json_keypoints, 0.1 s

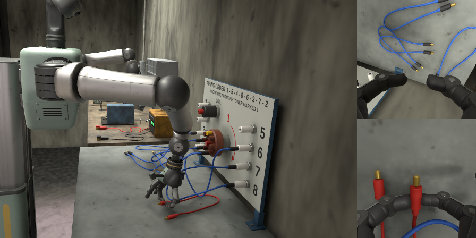R 433 -196 25, -20 -6 -98, -37 93 2, 8, tips 0 -15 127, 23 86 141, 0 11 129, -23 98 133. L 443 426 254, 20 -34 -92, 1 94 -35, 24, tips 0 22 129, 23 -102 129, 0 -20 130, -23 -101 131. Base. Camera 175 -1183 602, 28 93 -23, 96 -27 6
{"right": {"points": [457.3, -188.4, 141.8, 438.4, -208.8, 24.3, 428.0, -182.9, 24.8], "thumb": [0.0, -14.6, 127.0], "index": [23.0, 85.5, 141.2], "middle": [0.0, 11.0, 129.0], "ring": [-23.0, 97.8, 133.0]}, "left": {"points": [419.5, 467.4, 363.7, 443.7, 447.2, 245.8, 443.3, 405.5, 261.3], "thumb": [0.0, 22.2, 129.1], "index": [23.0, -102.4, 129.3], "middle": [0.0, -19.9, 130.2], "ring": [-23.0, -100.6, 131.0]}, "base": [0.0, 0.0, 0.000]}

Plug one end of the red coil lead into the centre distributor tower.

{"right": {"points": [452.0, -185.6, 196.8, 435.3, -199.4, 78.4, 425.8, -181.9, 79.4], "thumb": [0.0, -3.6, 121.1], "index": [23.0, 78.5, 145.2], "middle": [0.0, -7.0, 118.0], "ring": [-23.0, 91.8, 138.0]}, "left": {"points": [419.1, 467.7, 364.0, 443.3, 447.5, 246.1, 442.9, 405.9, 261.4], "thumb": [0.0, 22.4, 129.0], "index": [23.0, -102.3, 129.5], "middle": [0.0, -19.8, 130.3], "ring": [-23.0, -103.2, 128.4]}, "base": [0.1, 0.0, 0.000]}
